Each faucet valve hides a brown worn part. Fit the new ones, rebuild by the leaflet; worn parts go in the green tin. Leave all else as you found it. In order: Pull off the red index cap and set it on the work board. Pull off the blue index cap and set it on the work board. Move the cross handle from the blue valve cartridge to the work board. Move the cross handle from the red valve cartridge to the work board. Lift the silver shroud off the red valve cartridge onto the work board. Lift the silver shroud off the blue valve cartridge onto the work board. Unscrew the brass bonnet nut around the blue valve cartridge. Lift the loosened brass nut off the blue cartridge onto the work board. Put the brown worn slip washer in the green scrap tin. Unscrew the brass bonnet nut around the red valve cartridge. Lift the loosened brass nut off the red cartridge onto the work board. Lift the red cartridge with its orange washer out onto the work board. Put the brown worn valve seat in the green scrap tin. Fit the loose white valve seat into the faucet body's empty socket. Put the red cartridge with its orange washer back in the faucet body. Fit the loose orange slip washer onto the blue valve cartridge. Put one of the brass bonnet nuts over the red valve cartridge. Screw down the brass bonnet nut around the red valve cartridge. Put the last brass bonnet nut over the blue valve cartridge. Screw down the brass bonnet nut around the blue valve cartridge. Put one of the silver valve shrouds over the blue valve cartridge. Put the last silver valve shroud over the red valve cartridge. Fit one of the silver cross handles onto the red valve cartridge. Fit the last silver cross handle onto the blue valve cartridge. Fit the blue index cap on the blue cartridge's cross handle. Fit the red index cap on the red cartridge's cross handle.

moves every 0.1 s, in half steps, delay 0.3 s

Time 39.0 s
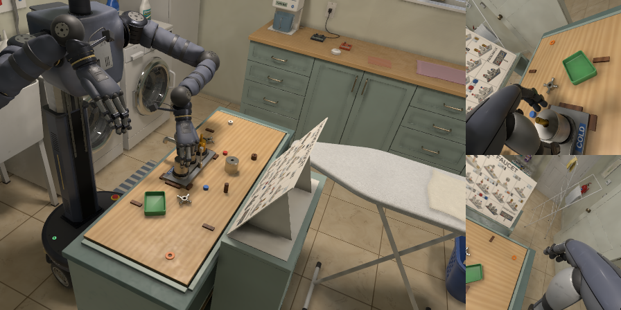C536 R436631455500600500584500445096t515488623i521606624m504606625r487607622l472604602e354632452 L477709522500600500464500593052t515487625i524420626m506420626r490460566l479461560e491656622

L500502503t501488498i499504499m500505498r500500497l501499498
Lt501480497i499506499m500508498
Lt501482497i499507499r500500497l501500497
L500500500t500482497i499510498m500510497r500500497l501500497
L500496500
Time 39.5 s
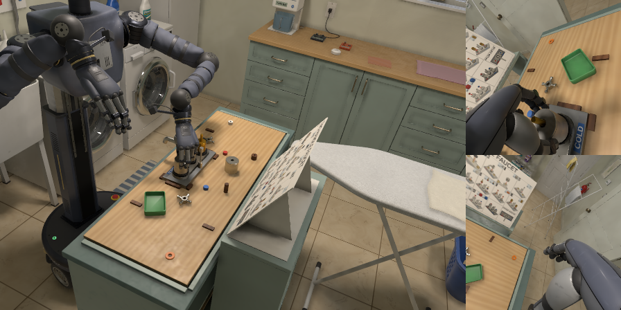C536 R436631455500600500584500445096t515488623i521606624m504606625r487607622l472604602e354632452 L477710522500600500464500593046t515486624i524425625m506424625r490460565l479461559e491656622

L500478500r500500497l500500498
L500452500t501482497r500500497l500500498
L500420500
L500402500i499509499m500510498r500499498l500499498
L502404501e511450496
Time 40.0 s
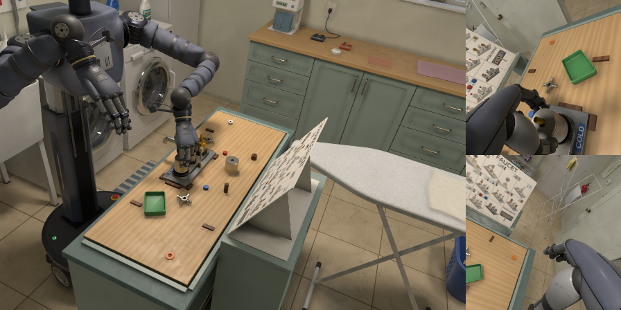C536 R436631455500600500584500445096t515488623i521606624m504606625r487607622l472604602e354632452 L477705522500600500464500593045t515484624i524425625m506424625r490460560l479461554e491654622

L507424501e510452500
L529458502r500499499l500499499e505474506
L553494503e502494514
L573528503e500510520
L585552505r499499499l500499499e498518519
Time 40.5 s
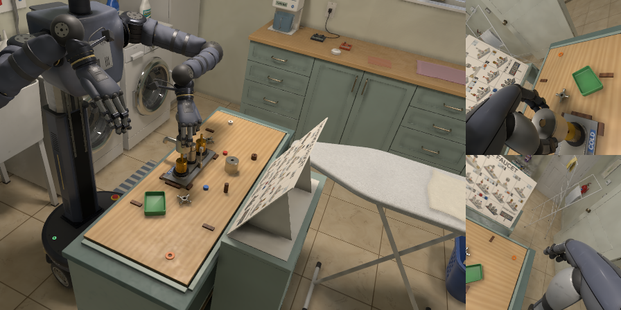C536 R436631455500600500584500445096t515488623i521606624m504606625r487607622l472604602e354632452 L479685522500600500464500593045t515484624i524425626m506424626r490459558l479459552e494643622

L586566506
L584574506
L578580504
L568582504
L549576502
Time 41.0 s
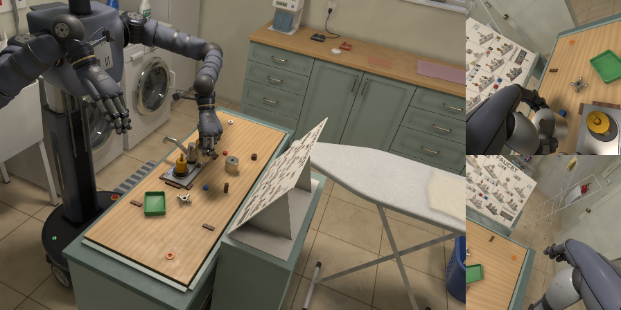C536 R436631455500600500584500445096t515488623i521606624m504606625r487607622l472604602e354632452 L501699523500600500464499593045t515484624i524425626m506424626r490458556l478458551e493648626

L532566502
L514546501
L504528501t502486498i499507499m500508498r500499500e497508498
L500514500t500495500i500502500m500503500e500500497
L498504499t500501500i500499500m500499500r500501500
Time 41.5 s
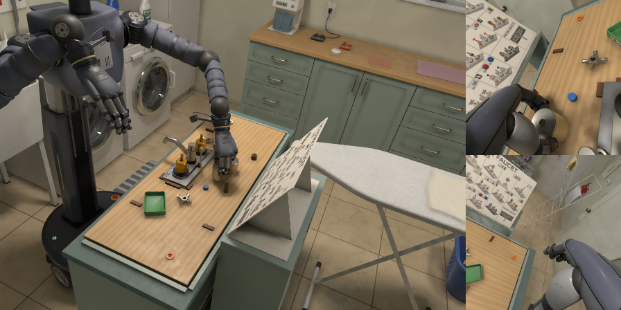C536 R436631455500600500584500445096t515488623i521606624m504606625r487607622l472604602e354632452 L512716524499600500464499593045t515484624i524425626m506424626r490458556l478458551e491655625

Lt500502500i500498500m500498500r500501500
L500502500t500503500i500496500m500496500
Lt500503500i500495500m500495500
Lt500505500i500492500m500493500r500500503l501502502
Lt500503500i500495500r500501504l500501503
